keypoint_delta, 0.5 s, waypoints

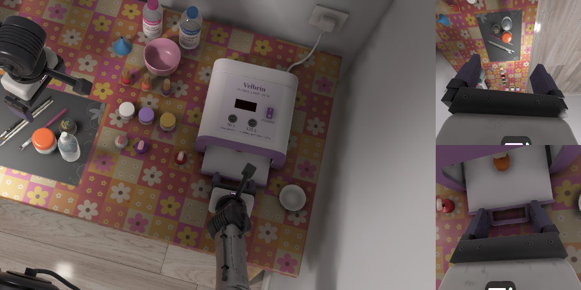R 185 1399 411, 14 68 72, 98 0 -20, 76. L -222 1067 482, 3 100 -1, -49 1 -87, 94. Camera 1426, 10 93 34, 99 -11 0

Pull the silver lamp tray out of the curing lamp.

R486500425509502497490502501 L500500500
